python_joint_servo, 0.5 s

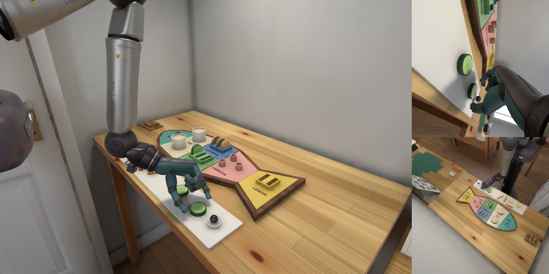R joints -9 74 -3 119 46 -65 -48, 429 -117 33, 0 -74 -67, 100 0 0, 39, tips 15 9 124, 15 84 125, 6 43 74, -10 41 66, -22 39 60. Torso joints 873. Base. Camera 165 -492 413, 57 71 -40, 77 -64 -2
arm.servo_j([-0.157, 1.295, -0.045, 2.080, 0.807, -1.126, -0.840])
arm.gripper.move(0.039)
arm.move_thumb(0.015, 0.009, 0.124)
arm.move_index(0.015, 0.084, 0.125)
arm.move_middle(0.006, 0.043, 0.074)
arm.move_ring(-0.010, 0.041, 0.066)
arm.move_little(-0.022, 0.039, 0.060)
torso.move(0.873)
base.move(0.000, 0.000, 0.000)

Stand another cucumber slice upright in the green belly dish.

arm.servo_j([-0.158, 1.343, -0.045, 2.045, 0.804, -1.135, -0.828])
arm.gripper.move(0.024)
arm.move_thumb(0.015, 0.019, 0.124)
arm.move_index(0.015, 0.074, 0.125)
arm.move_middle(0.006, 0.044, 0.074)
arm.move_ring(-0.010, 0.041, 0.065)
arm.move_little(-0.021, 0.039, 0.060)
